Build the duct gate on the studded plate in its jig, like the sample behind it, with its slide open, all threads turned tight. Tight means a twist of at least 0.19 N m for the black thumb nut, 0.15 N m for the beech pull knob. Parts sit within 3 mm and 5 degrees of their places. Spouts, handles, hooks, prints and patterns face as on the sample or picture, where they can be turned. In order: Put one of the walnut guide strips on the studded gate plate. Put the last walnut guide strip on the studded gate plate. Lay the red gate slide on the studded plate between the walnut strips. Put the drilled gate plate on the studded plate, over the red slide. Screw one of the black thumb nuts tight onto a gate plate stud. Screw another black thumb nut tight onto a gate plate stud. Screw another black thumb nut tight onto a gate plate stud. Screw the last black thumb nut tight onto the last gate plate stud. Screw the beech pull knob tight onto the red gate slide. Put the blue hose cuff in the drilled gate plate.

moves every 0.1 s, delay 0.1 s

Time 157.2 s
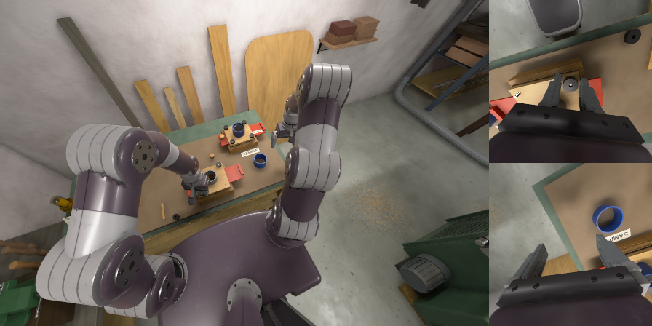C557 R546657376500600500401500485094e539550327 L451671319500600499400500505035e448552287

L500499499500519500465
L500499499500539500500
L500500499500553500500
L499500499500559500500
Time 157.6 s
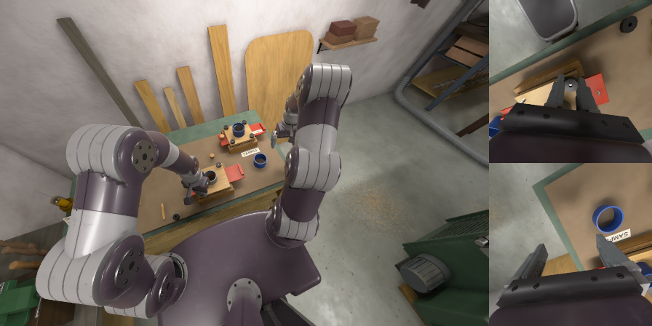C557 R546657376500600500401500485094e539550327 L451671319500600499405500531025e448552287

L499500499500562499500
L499500499500562499500
L500500499500562499500
L500500499500560499500
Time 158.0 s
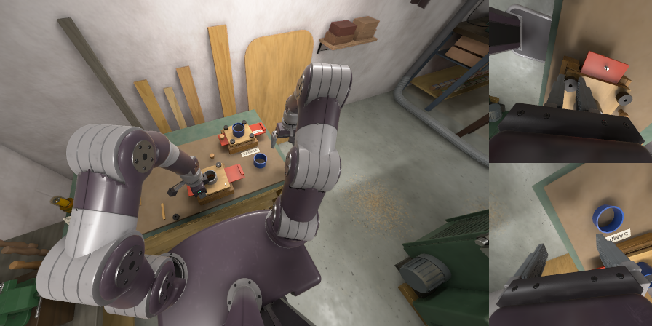C557 R546657376500600500401500485094e538550328 L451671319499600500461500592025e448552287

L499499499500487500500
hold
L499499499500479500500
hold
